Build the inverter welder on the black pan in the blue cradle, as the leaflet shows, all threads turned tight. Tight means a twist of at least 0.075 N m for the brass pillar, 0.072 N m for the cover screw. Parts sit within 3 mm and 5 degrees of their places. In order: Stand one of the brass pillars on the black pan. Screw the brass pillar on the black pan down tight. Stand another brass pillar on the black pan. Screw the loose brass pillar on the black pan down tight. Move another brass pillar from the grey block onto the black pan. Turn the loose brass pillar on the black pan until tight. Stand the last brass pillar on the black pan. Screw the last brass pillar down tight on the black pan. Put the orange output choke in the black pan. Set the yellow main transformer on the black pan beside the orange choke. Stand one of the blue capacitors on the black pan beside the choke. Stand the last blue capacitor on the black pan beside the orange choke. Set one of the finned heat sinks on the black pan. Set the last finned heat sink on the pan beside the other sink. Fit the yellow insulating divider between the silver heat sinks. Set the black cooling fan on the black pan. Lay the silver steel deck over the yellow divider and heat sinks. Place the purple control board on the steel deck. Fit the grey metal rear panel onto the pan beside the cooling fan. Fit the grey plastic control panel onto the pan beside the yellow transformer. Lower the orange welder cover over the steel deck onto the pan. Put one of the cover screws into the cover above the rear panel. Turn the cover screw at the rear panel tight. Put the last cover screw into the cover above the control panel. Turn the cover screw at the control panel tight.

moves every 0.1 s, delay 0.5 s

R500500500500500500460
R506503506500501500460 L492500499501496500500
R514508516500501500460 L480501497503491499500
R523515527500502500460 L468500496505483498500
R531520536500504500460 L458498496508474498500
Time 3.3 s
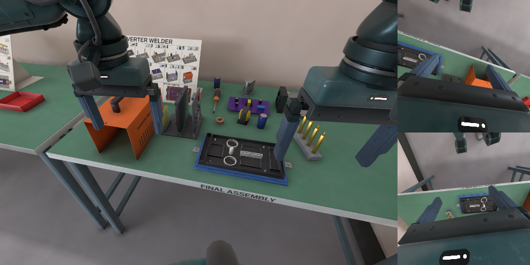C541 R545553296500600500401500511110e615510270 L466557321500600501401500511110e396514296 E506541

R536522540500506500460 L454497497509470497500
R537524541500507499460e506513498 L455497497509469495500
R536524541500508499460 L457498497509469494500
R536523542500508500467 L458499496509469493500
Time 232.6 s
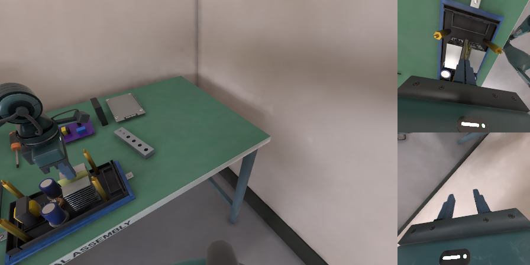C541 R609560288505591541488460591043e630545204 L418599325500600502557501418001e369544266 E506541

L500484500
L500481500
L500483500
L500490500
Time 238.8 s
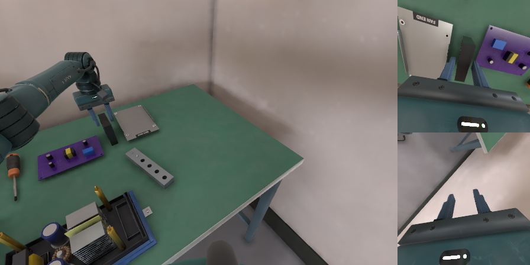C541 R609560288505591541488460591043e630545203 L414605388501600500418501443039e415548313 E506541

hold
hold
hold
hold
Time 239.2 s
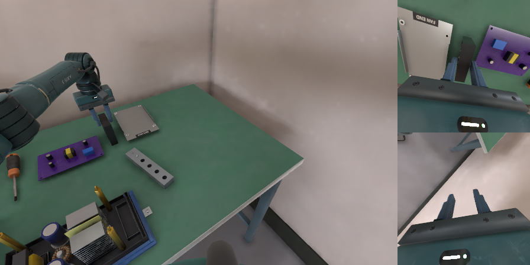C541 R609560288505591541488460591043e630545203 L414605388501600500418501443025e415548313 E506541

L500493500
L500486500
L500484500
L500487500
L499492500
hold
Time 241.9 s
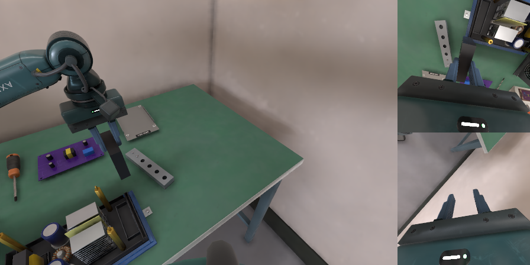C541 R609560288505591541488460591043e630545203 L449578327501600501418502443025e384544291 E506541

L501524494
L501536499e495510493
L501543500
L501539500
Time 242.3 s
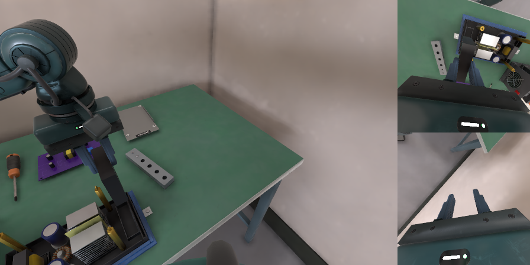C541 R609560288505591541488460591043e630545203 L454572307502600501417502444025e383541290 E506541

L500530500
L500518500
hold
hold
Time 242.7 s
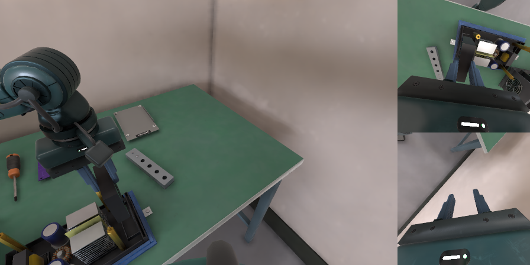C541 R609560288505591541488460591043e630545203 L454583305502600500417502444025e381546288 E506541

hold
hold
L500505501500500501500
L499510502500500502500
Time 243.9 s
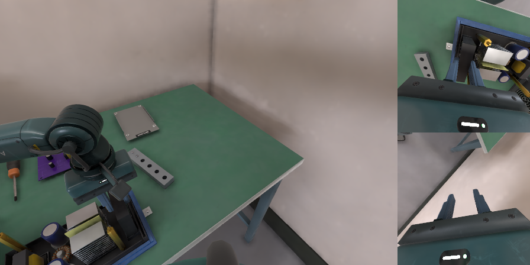C541 R609560288505591541488460591043e630545203 L454601305501600500417501444025e381552286 E506541

L500502500500499500509
hold
hold
L500496500
L500490500
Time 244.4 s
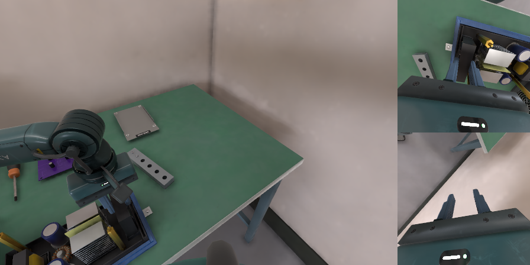C541 R609560288505591541488460591043e630545204 L454602305501600500417501444025e381552286 E506541

L500483500
L500478500
L500479500
L500482500
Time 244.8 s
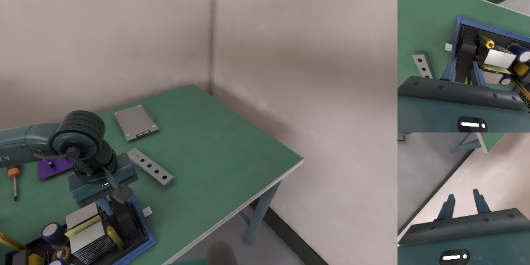C541 R609560288505591541488460591043e630545203 L454602305501600500418501443034e381552286 E506541

L500488500
L500495500
L500499500
hold
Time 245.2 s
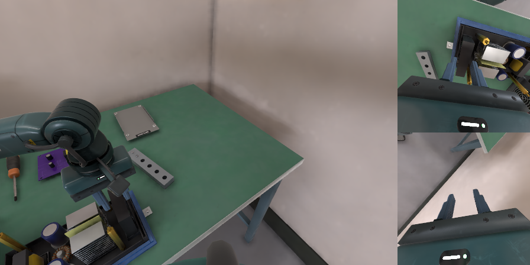C541 R609560288505591541488460591043e630545203 L454594305501600501418501443034e381549287 E506541

hold
L497498503500500500482
L493496505
L492496505
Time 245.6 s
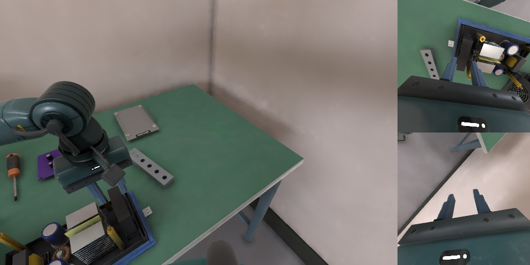C541 R609560288505591541488460591043e630545203 L454590305501600500418501443034e382548288 E506541

L493497505
L496498503
hold
hold
B500499499
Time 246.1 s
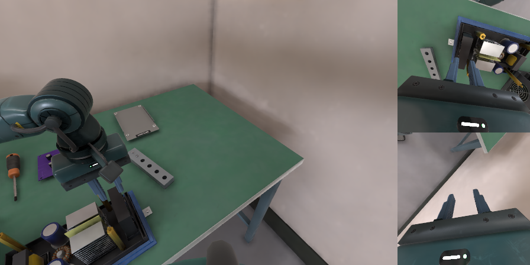C541 R609560288505591541488460591043e630545203 L452589307501600500418501443016e380547286 E506541

B504498491
B511495475
B518491458
B523488445
B527486437
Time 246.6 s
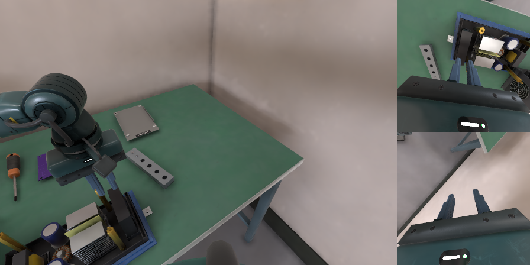C541 R609560288505591541488460591043e630545203 L451588308501600500418501443016e380547285 E506541

B528485434
B526486439
B523488448
B517491461
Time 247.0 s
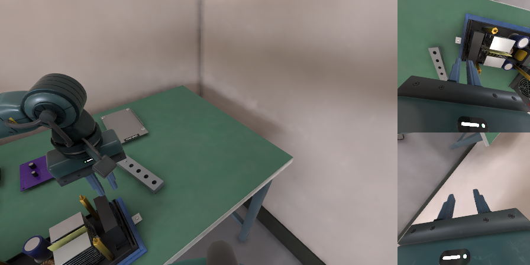C541 R609560288505591541488460591043e631545202 L451588308501600500418501443016e382547290 E506541

B509495477
hold
hold
hold
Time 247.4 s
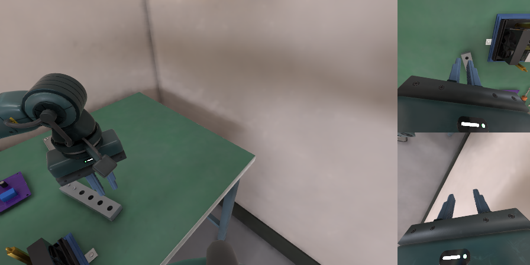C541 R609560288505591541488460591043e630545202 L451588308500600500418500443016e382547288 E506541

hold
hold
hold
L489497508500499500500
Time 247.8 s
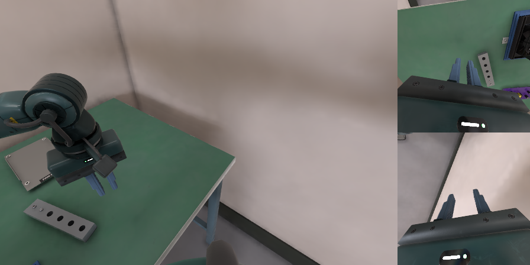C541 R609560288505591541488460591043e630545204 L451588308500600500418500443016e380547285 E506541

L476494518500498500500
L464494527500497500500
L456496533500497500500
L452499537500496500500
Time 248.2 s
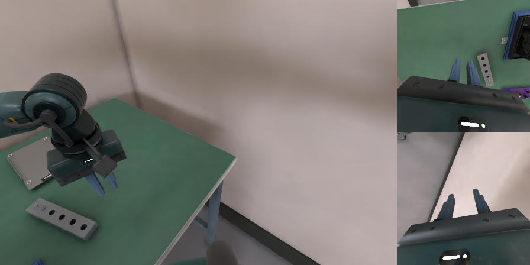C541 R609560288505591541488460591043e630545203 L451588308501600500418501443016e380547285 E506541

L452502538501496500500
L453505538501495501500
L453507538500495501500
L453510539500495501500
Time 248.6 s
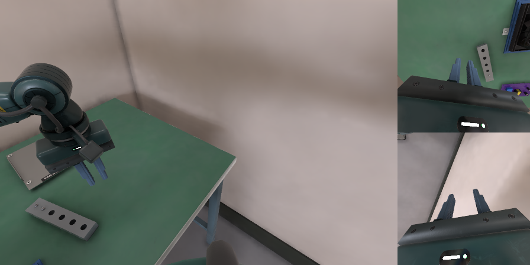C541 R609560288505591541488460591043e630545203 L439586317501600500420501441016e375545277 E506541

L454512539501494501500
L455513539501494501500
L456515538501494500500
L456518538501494501500e512502520
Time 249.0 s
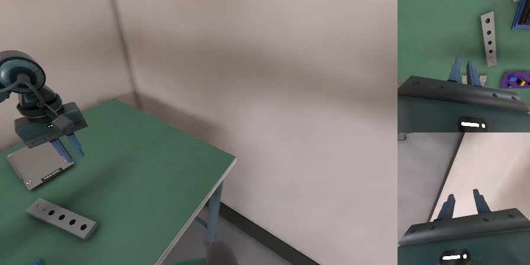C541 R609560288505591541488460591043e630545203 L418587333501600500424501435016e373545274 E506541

L457520538501494501500
L461520535501495501500
L465521531501496501500
L471519526501497501500
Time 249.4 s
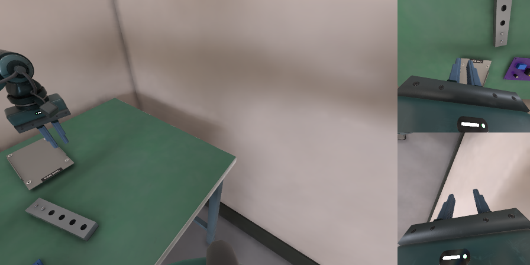C541 R609560288505591541488460591043e630545203 L398592350501600500430501429016e376547280 E506541

L478516520501498501500
L487511513
L496504506500499501500
hold
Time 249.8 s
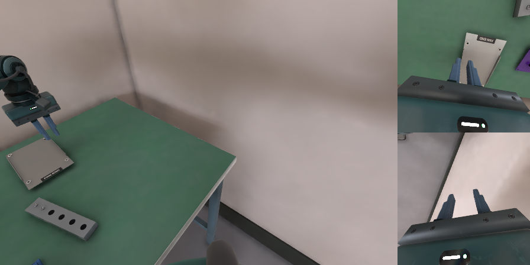C541 R609560288505591541488460591043e630545204 L380600365501600500436501423016e385548292 E506541

hold
L501502501
L501508499
L502515498500501499500
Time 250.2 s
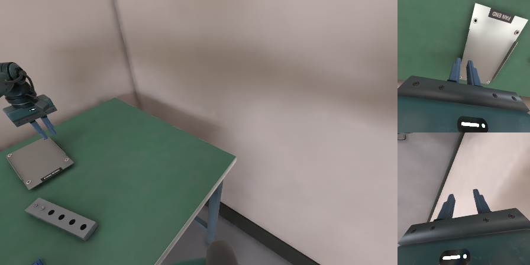C541 R609560288505591541488460591043e630545204 L371606372500600501438501421016e394549300 E506541

L501520499
L501521500
L502518500
L500513500
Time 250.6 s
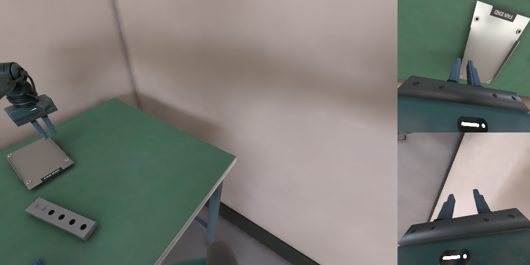C541 R609560288505591541488460591043e630545204 L371607373500600501439501421016e394549300 E506541

L500507500
hold
hold
L500500500500500500485
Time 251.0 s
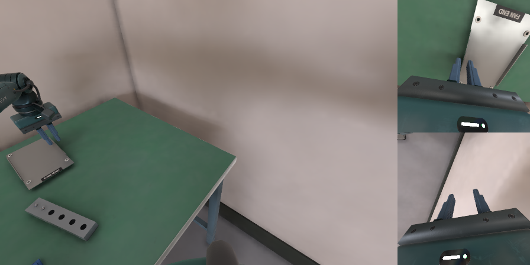C541 R609560288505591541488460591043e630545204 L372615372501600501438501422016e395553301 E506541

hold
L500500500
hold
hold
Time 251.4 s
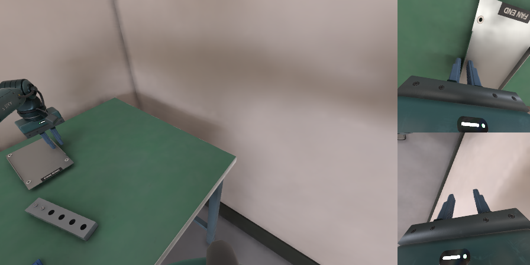C541 R609560288505591541488460591043e630545204 L372618372501600501438501422016e396554301 E506541

hold
hold
hold
L500494500
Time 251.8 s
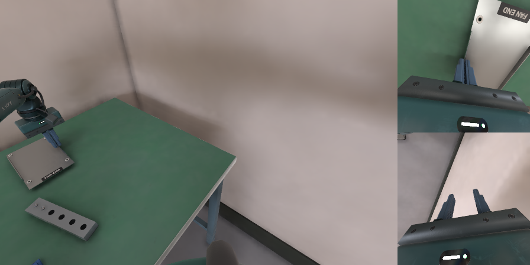C541 R609560288505591541488460591043e630545204 L372618372501600501438501422002e396554301 E506541

L500488500
L499487500
L500491500
L500496500
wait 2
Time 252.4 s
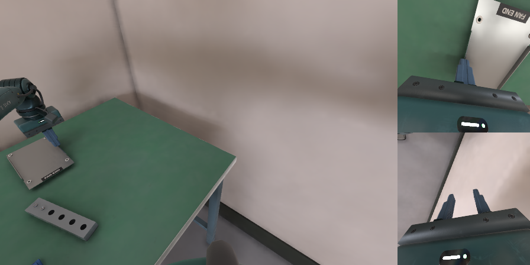C541 R609560288505591541488460591043e630545204 L372615372501600501438501422000e395553300 E506541

L500493499500500500516
L499486499
L499485499
L500488501500500499500
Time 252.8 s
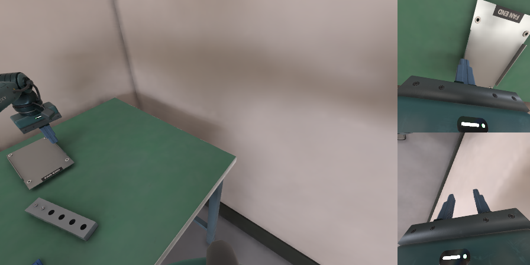C541 R609560288505591541488460591043e630545204 L372613372501600501438501422000e394552300 E506541

L500493501
hold
hold
L500500500
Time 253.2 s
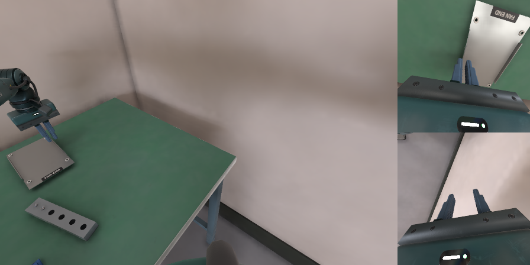C541 R609560288505591541488460591043e630545204 L372608372501600501438501422016e393550299 E506541

L500501500
L500508500
L501515500
L501519500
L501520500
L500518500
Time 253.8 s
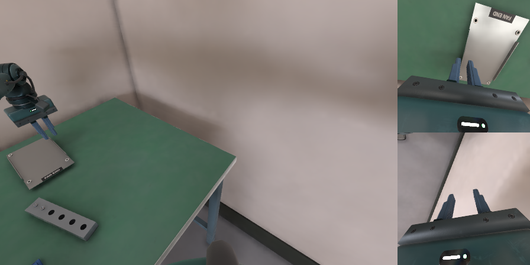C541 R609560288505591541488460591043e630545204 L372607372502600501438502422016e393549300 E506541

L500514500
L500507500
hold
hold
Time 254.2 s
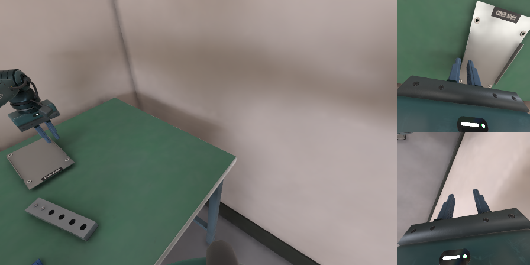C541 R609560288505591541488460591043e630545204 L372613372502600501438502422016e395552300 E506541

L500500500499500501484
hold
L500499500500500500500
hold
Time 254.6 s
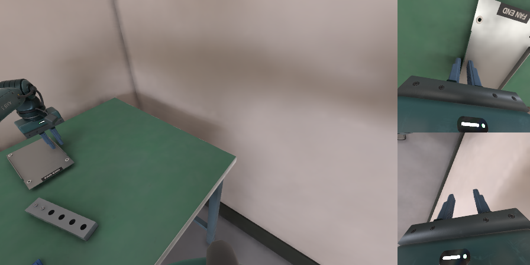C541 R609560288505591541488460591043e630545204 L372618372502600501438502422016e396554301 E506541

hold
hold
L500494500
L500488500
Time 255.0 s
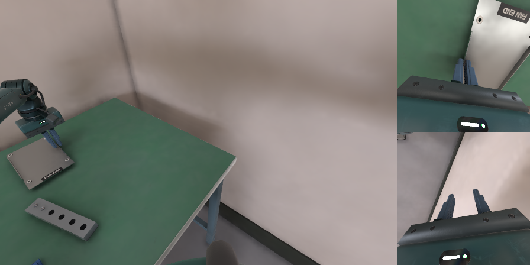C541 R609560288505591541488460591043e630545204 L372618372501600500438501422002e397554301 E506541

L500486501
L500488500
L500493500
L500498500
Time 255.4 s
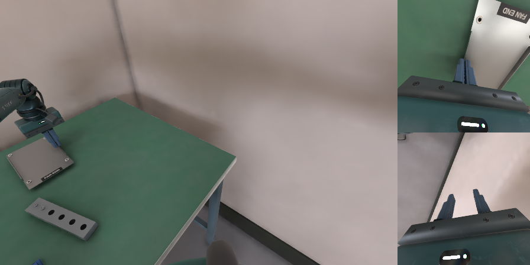C541 R609560288505591541488460591043e630545204 L372617372501600500438501421002e396553301 E506541

hold
hold
hold
L500500500500500500516
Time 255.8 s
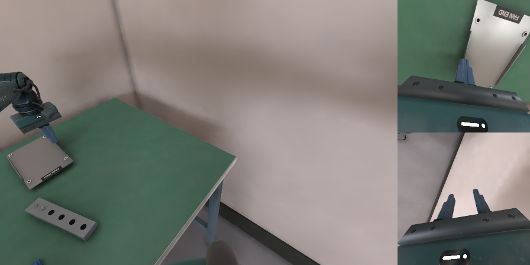C541 R609560288505591541488460591043e630545204 L372612372501600500438501422000e395551301 E506541

hold
hold
hold
hold
hold
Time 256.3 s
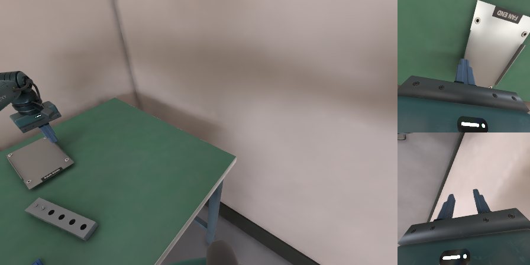C541 R609560288505591541488460591043e630545204 L372612372501600500438501422000e395551301 E506541

L500502500
L500507500
L500511500
L500512500
L500511500
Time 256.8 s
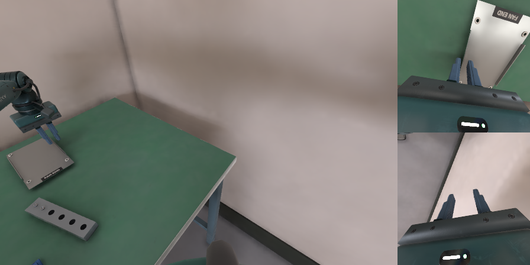C541 R609560288505591541488460591043e630545204 L372612372501600500438501422016e395551301 E506541

L500506500
hold
L499500500
L499500500500500500484
